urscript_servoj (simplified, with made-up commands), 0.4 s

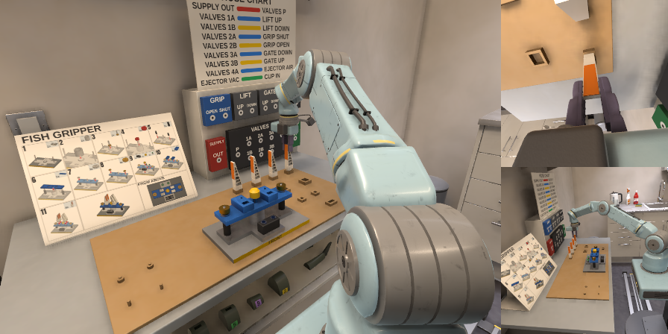R joints 38 61 10 49 -34 85 -145, 631 -386 113, 0 0 -100, 100 1 0, 17. Torso joints 514. Base. Camera -29 252 410, 76 -53 -37, -59 -80 -6
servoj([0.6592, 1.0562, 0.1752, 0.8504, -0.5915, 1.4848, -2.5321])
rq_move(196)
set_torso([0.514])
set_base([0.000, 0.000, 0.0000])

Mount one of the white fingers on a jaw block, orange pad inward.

servoj([0.6049, 0.8571, 0.0927, 1.0303, -0.5156, 1.5025, -2.1781])
rq_move(230)
